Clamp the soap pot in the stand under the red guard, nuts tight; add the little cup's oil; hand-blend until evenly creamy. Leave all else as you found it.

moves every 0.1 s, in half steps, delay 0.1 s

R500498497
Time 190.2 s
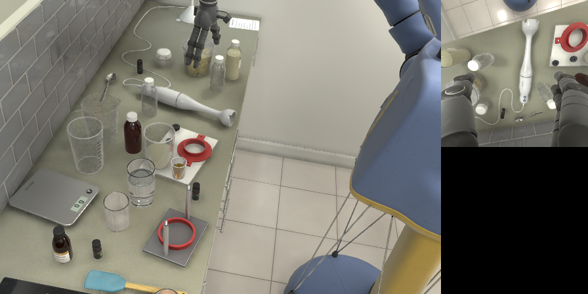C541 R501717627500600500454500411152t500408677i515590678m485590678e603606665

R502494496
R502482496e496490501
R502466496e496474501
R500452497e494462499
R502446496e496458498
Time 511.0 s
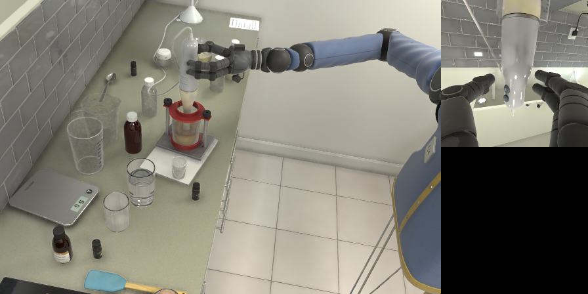C541 R492690566400501491509500400078t500449676i515550678m485550678e668705638

R501496494e506540485
Re505544483
R500496497e505546481
Re504546479
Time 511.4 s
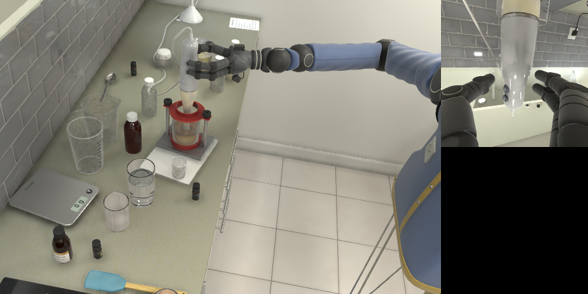C541 R492690566400501491509500400078t500449676i515550678m485550678e668714634

Re505548478
Re503550475
Re501552473
Re500552472
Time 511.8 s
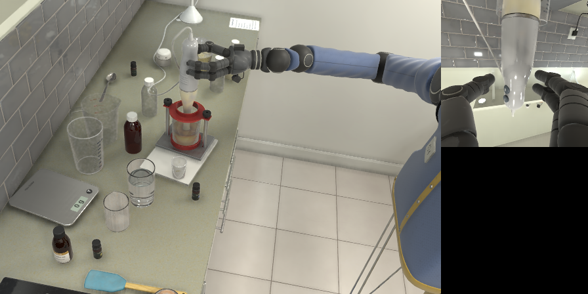C541 R492690566400501491509500400078t500449676i515550678m485550678e668724629

Re499554470
Re498554468
Re495554465
Re494552464
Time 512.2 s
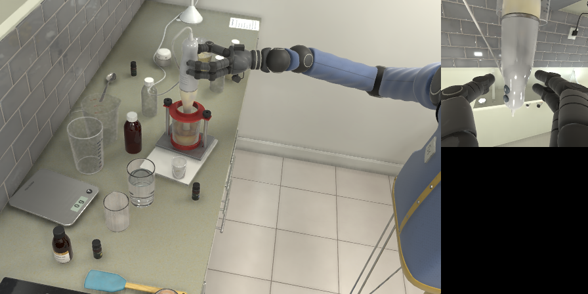C541 R492690566400501491509500400078t500449676i515550678m485550678e666736623

Re493552462
Re491552461
R502494496500504500500t500505500i500495500m500495500e485552459
R502488493500518500500t500506500i500496500m500496500
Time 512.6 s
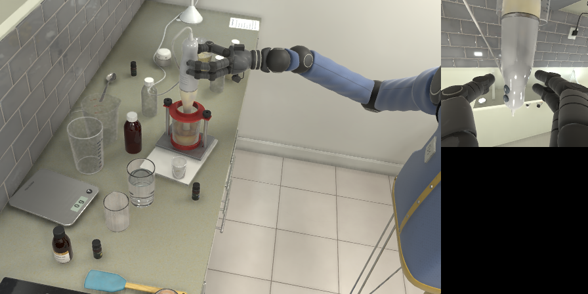C541 R492690566400501491509500400078t500449676i515550678m485550678e664747615

R501482492501532502500t500501500i500499500m500499500
R500482490501538502500t500505500i500496500m500496500e442578418
R501484489500538500500t500515498i500488499m500488499e440576412
R501488492498532501500t500501500i500499500m500499500e446564417
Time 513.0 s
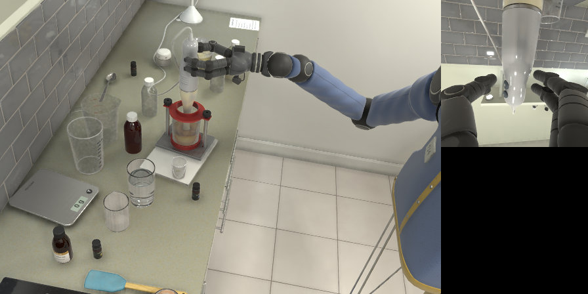C541 R492688566400500509491501400071t500453676i515547678m485546678e654760602

R502492493500526503500i500501500m500502500e448558416
R502496496501524502500m500505500e442560406
R502494496500524500500e427562387
R501496494500524500500
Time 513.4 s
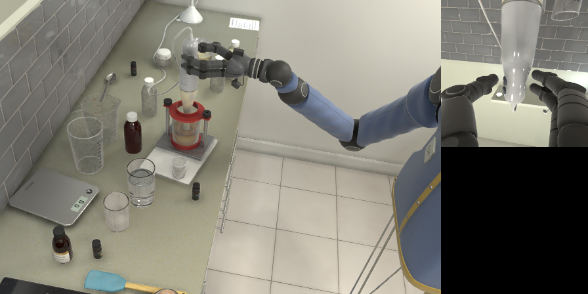C541 R492686566404500528472501404066t500455676i515544678m485544678e643772585

R501498494498524501500
R501500494500524500500e409540358
R501500494500528500500e400520367
R501500494500532500500e392504376
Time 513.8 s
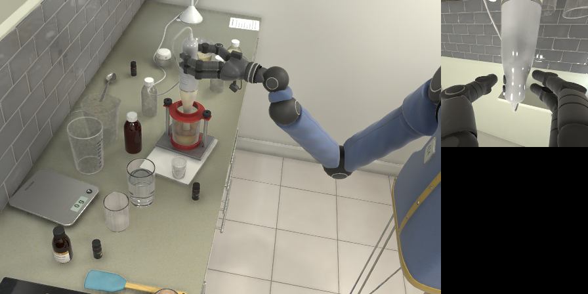C541 R492686565409500542458500409068t500454676i515544678m485544678e626782559

R499500493500532500500
R501500494499528498500
R502498496499522498500e448498403
hold
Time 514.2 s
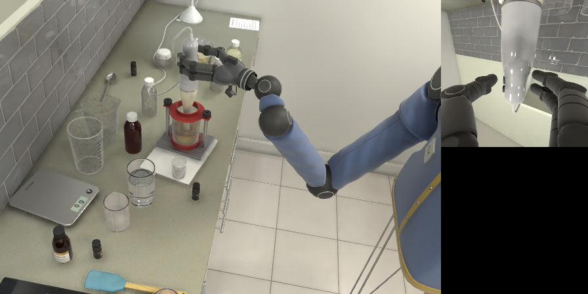C541 R492687565419500558442500419068t500454676i515544678m485544678e608783535

R503498497500506500500
hold
R502496499
hold
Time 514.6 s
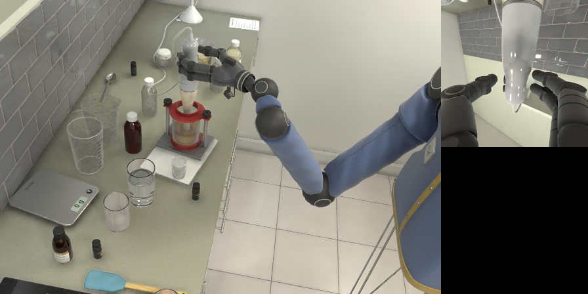C541 R492687565422500562438500422068t500454676i515544678m485544678e605783528

hold
hold
hold
hold
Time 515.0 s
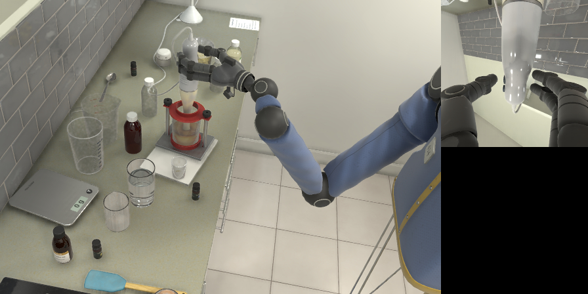C541 R492687565422500562438501422068t500454676i515544678m485544678e605783528

R501498494e500504487
R499500493t500504500i500496500m500496500e501506473
Rt500505500i500495500m500495500
R502496493
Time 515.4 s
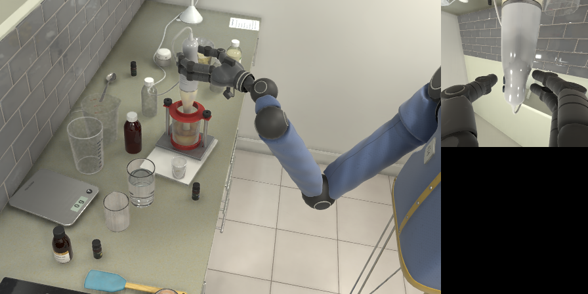C541 R491687565422501563437500422067t500454676i515544678m485544678e605784524

Rt500505500i500495500m500495500
Rt500505500i500495500m500495500
Rt500505500i500495500m500495500
Rt500505500i500495500m500495500
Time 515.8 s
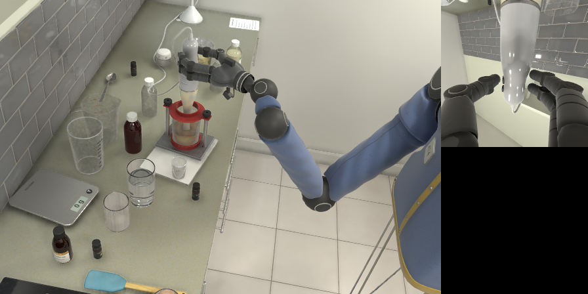C541 R491687564422500563437500422055t500461676i515538678m485538678e605784524

Rt500505500i500495500m500495500
Rt500505500i500495500m500495500
Rt500499500i500501500m500495500
Rt500501500i500499500m500499500
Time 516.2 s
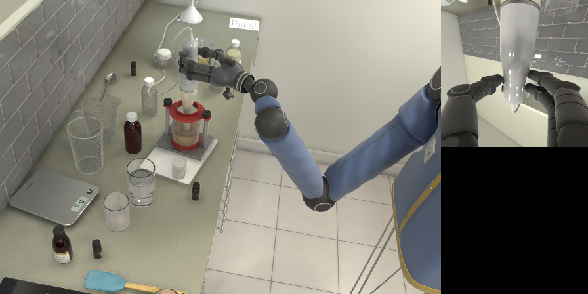C541 R491687564422500563437500422046t500465677i515534678m485533678e605784524

Rt500510497i500493498m500494498
Rt500520495i500486497m500488497
Rt500525492i500481495m500482495
hold
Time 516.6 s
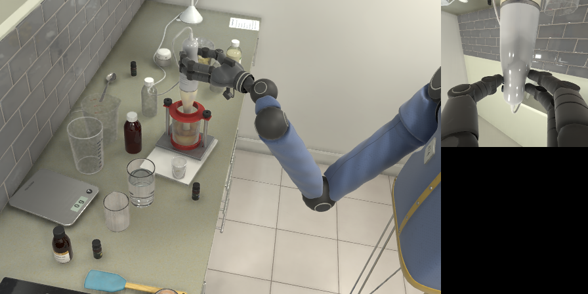C541 R491687564422500562438500422042t500467676i515533678m485531678e605784524

Rt500522492i500480495m500481495
Rm500482495
hold
hold
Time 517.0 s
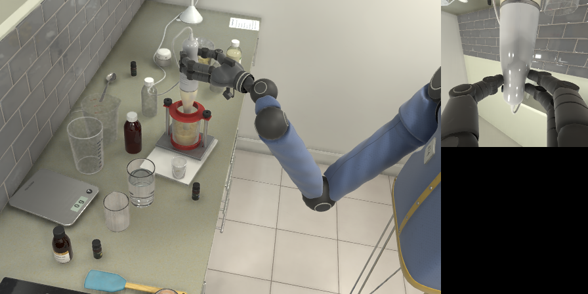C541 R491687564422500562438500422040t500469676i515532678m485530678e605784524

hold
hold
hold
hold
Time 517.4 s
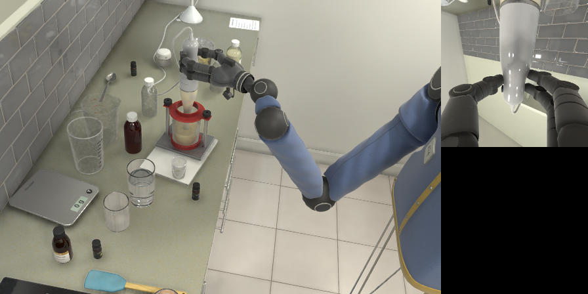C541 R491687564422500562438500422040t500469676i515532678m485530678e605784524

hold
hold
hold
hold
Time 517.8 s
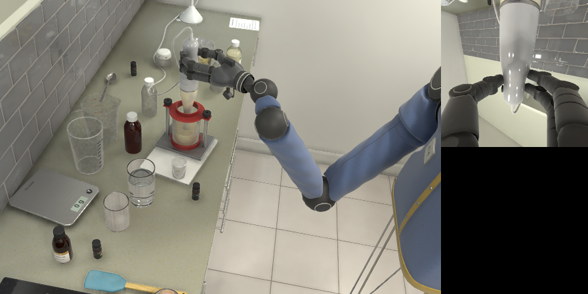C541 R491687564422500562438500422040t500469676i515532678m485530678e605784524

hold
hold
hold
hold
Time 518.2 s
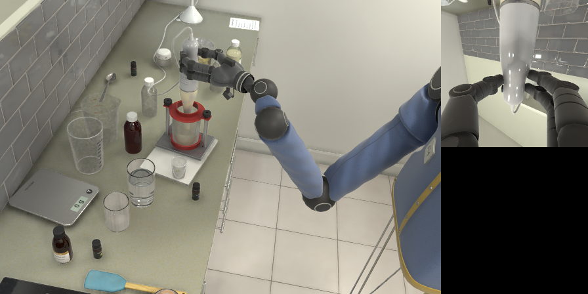C541 R491687564422500562438500422040t500469676i515532678m485530678e605784524

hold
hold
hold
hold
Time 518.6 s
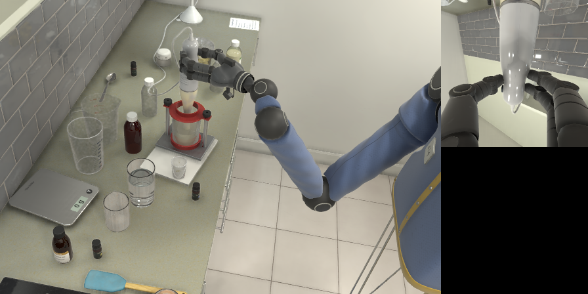C541 R491687564422500562438500422040t500469676i515532678m485530678e605784524

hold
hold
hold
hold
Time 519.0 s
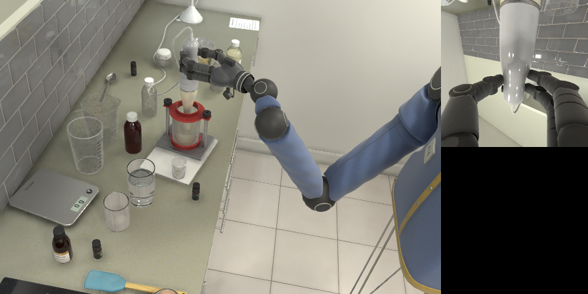C541 R491687564422500562438500422040t500469676i515532678m485530678e605784524

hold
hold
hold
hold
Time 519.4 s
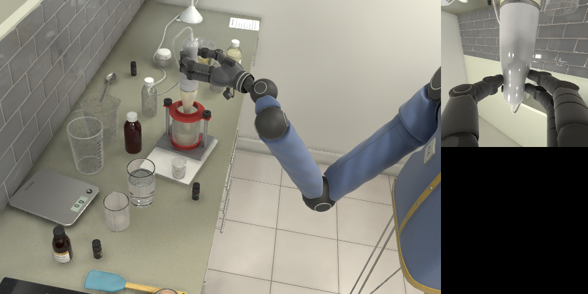C541 R491687564422500562438500422040t500469676i515532678m485530678e605784524

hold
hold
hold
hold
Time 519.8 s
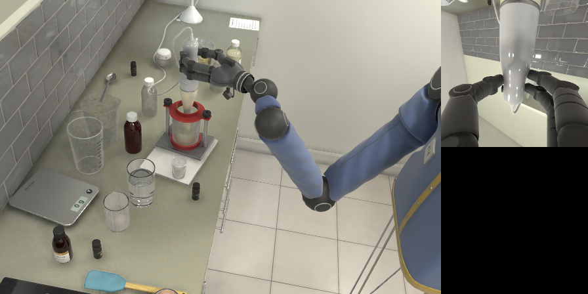C541 R491687564422500562438500422040t500469676i515532678m485530678e605784524

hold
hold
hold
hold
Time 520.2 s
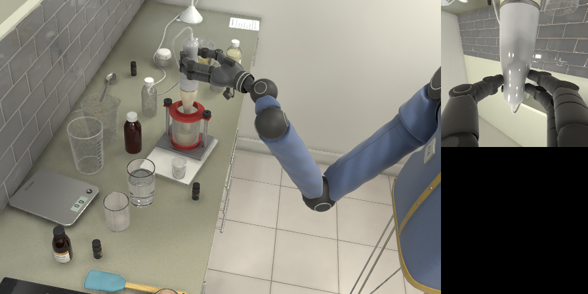C541 R491687564422500562438500422040t500469676i515532678m485530678e605784524

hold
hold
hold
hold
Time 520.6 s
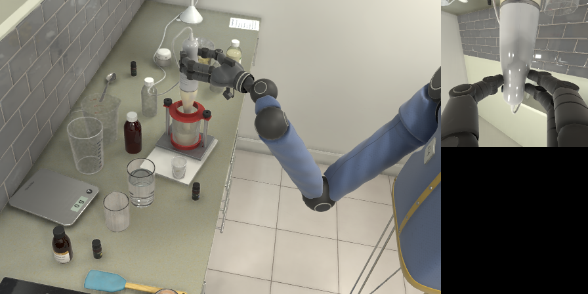C541 R491687564422500562438500422040t500469676i515532678m485530678e605784524

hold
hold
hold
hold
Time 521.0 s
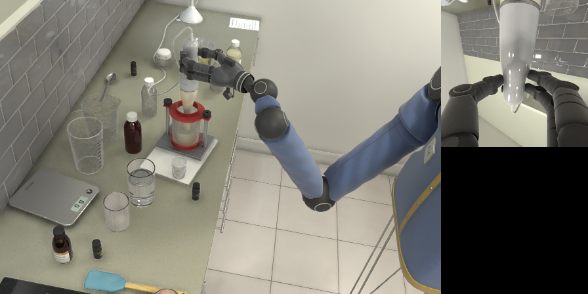C541 R491687564422500562438500422040t500469676i515532678m485530678e605784524

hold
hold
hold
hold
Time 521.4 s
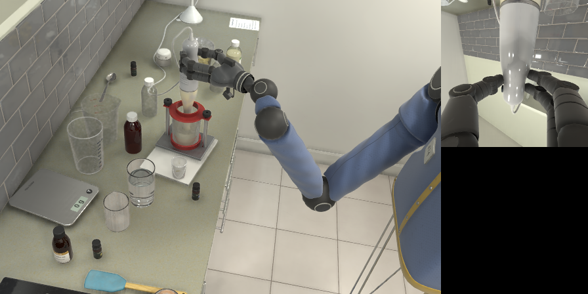C541 R491687564422500562438500422040t500469676i515532678m485530678e605784524

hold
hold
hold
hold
